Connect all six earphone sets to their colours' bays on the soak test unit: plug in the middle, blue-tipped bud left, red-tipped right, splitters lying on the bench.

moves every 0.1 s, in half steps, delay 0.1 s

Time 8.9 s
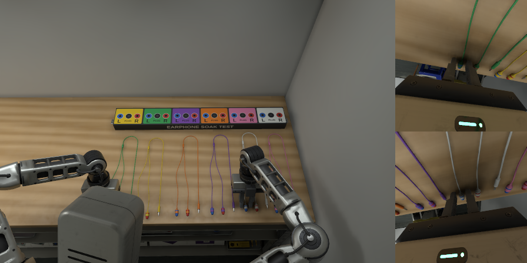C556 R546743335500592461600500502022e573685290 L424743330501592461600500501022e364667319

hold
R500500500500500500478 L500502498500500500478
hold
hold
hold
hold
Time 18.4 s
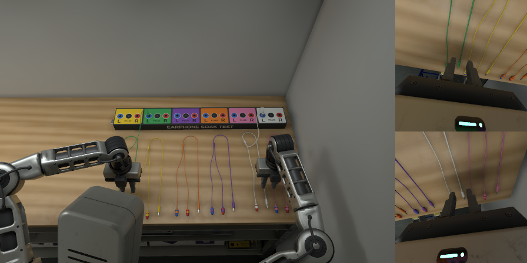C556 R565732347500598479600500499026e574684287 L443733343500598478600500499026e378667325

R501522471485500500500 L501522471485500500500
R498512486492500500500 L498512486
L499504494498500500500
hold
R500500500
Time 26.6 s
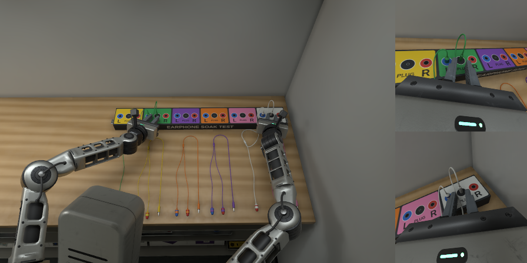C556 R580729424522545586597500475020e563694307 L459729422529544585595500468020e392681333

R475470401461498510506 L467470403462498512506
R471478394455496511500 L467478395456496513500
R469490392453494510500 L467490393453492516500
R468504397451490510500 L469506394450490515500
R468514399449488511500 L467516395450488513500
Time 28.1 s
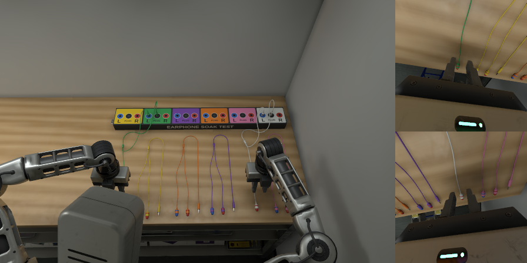C556 R556732343501598479600499502026e574682285 L433733339500598480600500499026e370663320

R498526459480498501500 L498526459480498501500
R500518475490500501500 L500518477489500499500
R499508490 L499508490494500500500
R500502498498500500500 L499502496498500500500
hold
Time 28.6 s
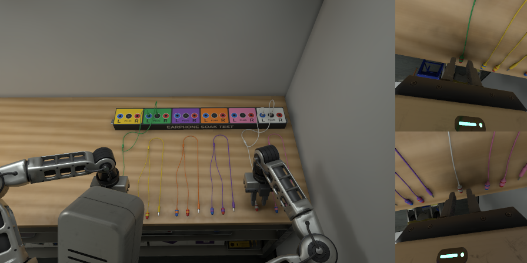C556 R556737335501594467600500504026e576684284 L433737331500594466600500500026e369667321

hold
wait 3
R498508500498502499496 L500508500496500501496
R498516500494502500500 L501516498494498500500
R499524502492502500500 L503524495492498500500
R499524502492502500500e492498517 L501524496492500500500
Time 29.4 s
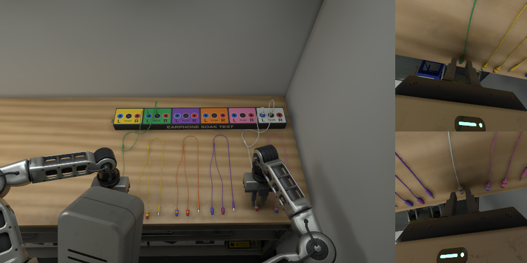C556 R555739335501593464600500503022e575685285 L433739331500593464600500501022e369668322

R500520500e494496510 L501520498
R500510500 L500512498
R500504500
hold
hold
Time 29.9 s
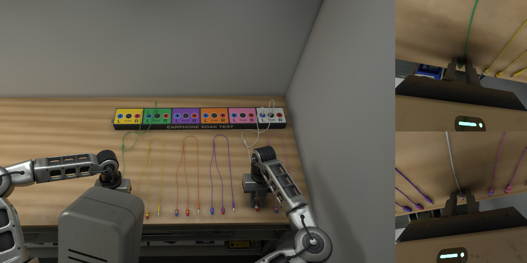C556 R555743335501592461600500502022e574684288 L433743330500592461600500501022e370671324

R500500500500502500478 L500500500500500500478
hold
R500500500500500500500
hold
hold
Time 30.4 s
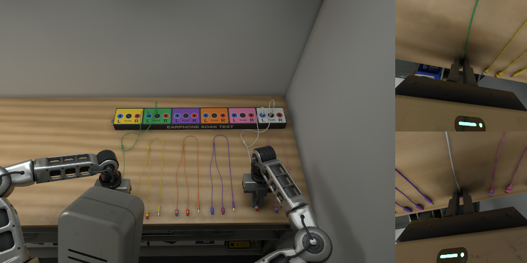C556 R555743335501592461600500501011e574684288 L433743330500592461600500501011e370671324

hold
R501492504502500500500 L501492506502500500500
R500480515506500500500 L500480515506500500500e502482493
R499458537516500500500 L501460537517500502500e505468486
R503444561529500501500 L504444563529500501500e508462483
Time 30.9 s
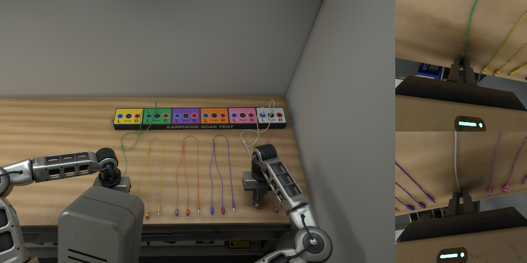C556 R555740338500593464600500501011e574684288 L433740333500594465600500501011e370670323

R513446585541504500500 L512444588541504500500e517464485
R522456602548508500500 L523456606549510500500e529470493
R532470610551510499500 L537470614551514499500e540480502
R543480613553512497500 L545480619553516497500e543486508
R547484614555512496500 L549484620554516494500e541494508
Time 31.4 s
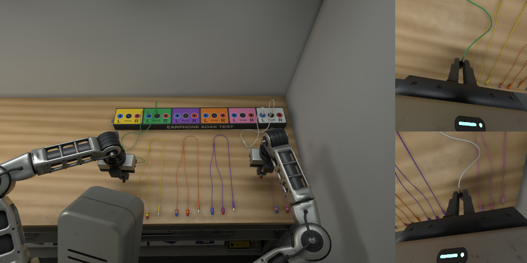C556 R561728363500600505600500495011e572680289 L440728359500600505600500493011e376661321

R547484614554512494500 L549482620554516493500e537500509
R547482614554512494500 L550482617554516493500e534506512
R547480614554512493500 L550482617553518491500e533510514
R549480611555514490500 L552480617553518489500e533516514
R549478611555514490500 L552478617552518487500e533522516
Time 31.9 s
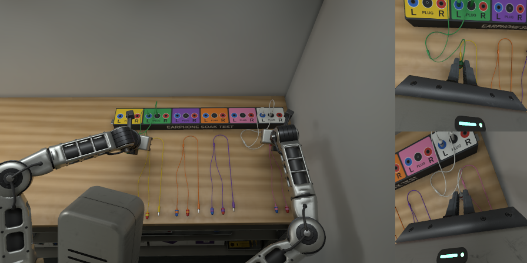C556 R575722394509585552599500483011e570681293 L454723392512585552597500477011e387662324

R548480609553512491500 L552482615552516485500
R546488606551510489500 L548488609549514483500
R539506597547508488500 L544506600546512484500
R532520587541506490500 L539522587540508486500e533576531
R522534569531502492500 L529536567530504488500e526582529
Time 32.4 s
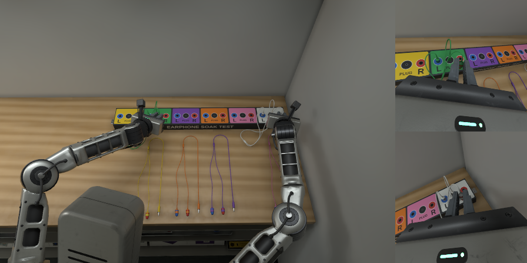C556 R587720423522552582596500474011e564688305 L467720421529552580594500465011e397672330

R514540548521500493500 L518540547520500491500
R508532525513502495500 L510532524511500495500
R504522509 L504524507506500499500
R500510502
L500506500
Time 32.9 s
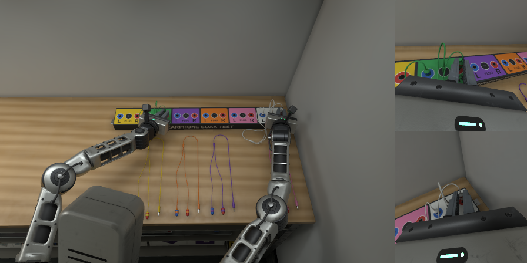C556 R590727431526539589596499472011e556699314 L470728430532539586594500465011e402687334

hold
hold
hold
hold
hold
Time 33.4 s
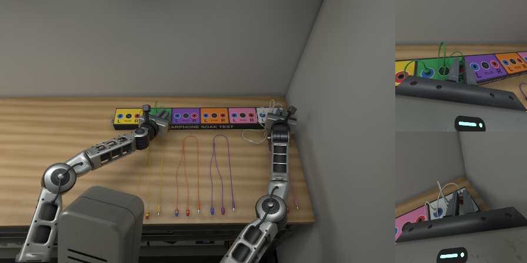C556 R590728432526539589596499472011e556699314 L470728430532539586594500465011e403687334

hold
R502502500502498501500 L498498500504500499500
R502506500 L496498501507500496500
R501508498502500500500 L496502501507500496500
R500510500 L500506500
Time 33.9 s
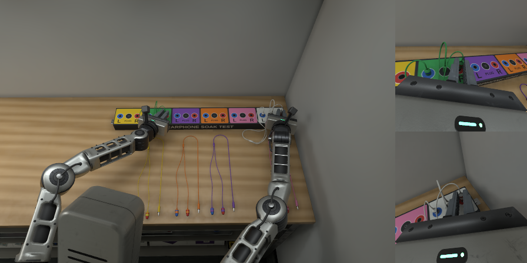C556 R590729431525538589596500473011e556700314 L470728430533535588594500465011e401688335

R502512500 L500510500
R500516500 L500514500
R500522500 L500518500
R500528500 L500524500
R500530500 L500530500
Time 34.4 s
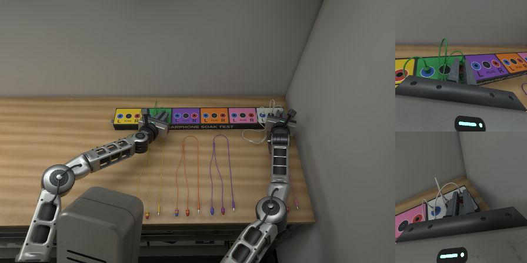C556 R590730431525536590596500473011e556701313 L470730430533533588594500465011e401691335

R500532500 L500532500
L500530500
L500522500
R500512500 L500512500
R500502500 L500500500e505478497
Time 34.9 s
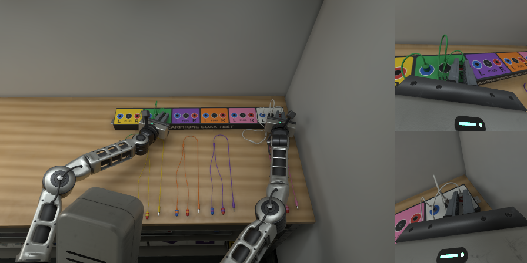C556 R590731431525535590596501473011e556702314 L470732430533532589594500465011e400694335

R500500500 L500498500e505480497
L500498500498500500500e500494498
hold
hold
R500500500500500500510 L500498500500500500510
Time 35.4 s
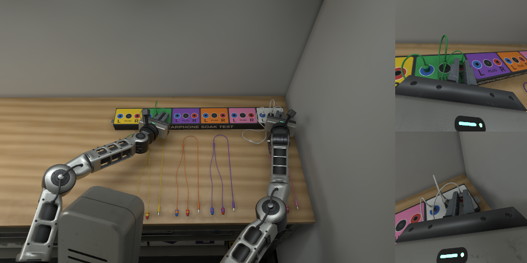C556 R590731431525537589596500473011e556701314 L470732430533535588594500465011e401691335

L500498500500500500509
L500500498
hold
R500498498
R496496493498500500500 L498498492498500500500
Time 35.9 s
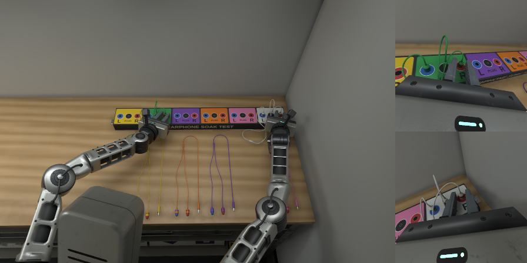C556 R590731431525538589596500473021e556701314 L470731430533535588594500465020e401691335

R495492481494500501500 L493494481494500501500
R490486459486500503500 L483484459487500505500
R484478436477500508500 L476476436478500510500
R480470412468500510500e549442432 L470468415468500512500e462406471
R476468399461498510505 L467468401460498514506e465404461
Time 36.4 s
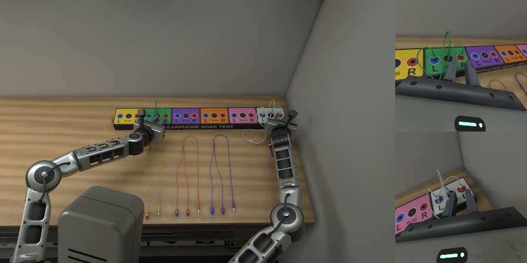C556 R587727420523550584596501473021e564693305 L466727419531547582594500465020e395681333

R477478392457494511500 L471478394456494515500e474422463
R483492393453492512500 L479494392453492516500
R490504395449488511500 L489506391450488515500
R492514397449484511500 L495516392448486515500
R495518398449484511500 L499520391448484513500
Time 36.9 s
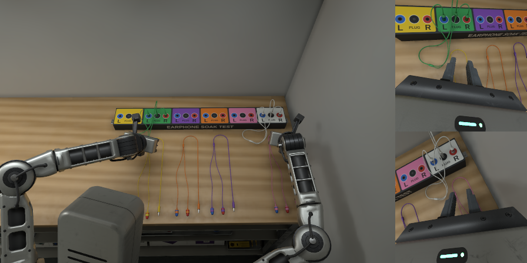C556 R582724391512581557598500479026e573684289 L459724390517580557596499472026e388663325

R499518397449484509500 L499518391449484511500
R498516395448484507500 L499516391449484511500
R500514395448484505500 L501516390449484509500e516498500
R500514395448484505500e500492494 L501516388448482507500
R500514395448486505500e500492494 L501512390448482505500
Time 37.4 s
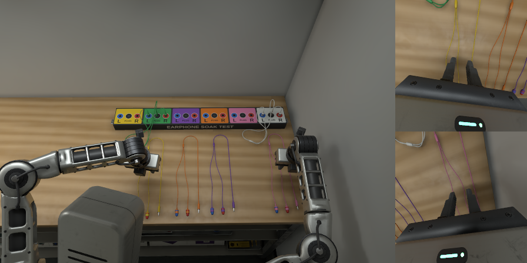C556 R582729363501599514600500493026e575683284 L459729360503599515599499488026e392661324

R501514399451486502500 L502514394450486505500
R503518406454486499500 L504518400453488502500
R503524421461490500500 L503524415459490502500
R501528438469496502500 L502530435469494502500
R502524460480498501500 L502526458479498499500
